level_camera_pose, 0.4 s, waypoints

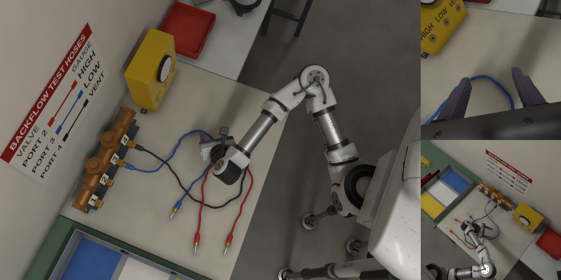R 36 1161 478, -17 61 78, 98 1 21, 60. Camera 1279, 2 93 36, 100 -3 0
R509790370483561578598501521060

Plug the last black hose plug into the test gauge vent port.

R538796375520561576597500475060
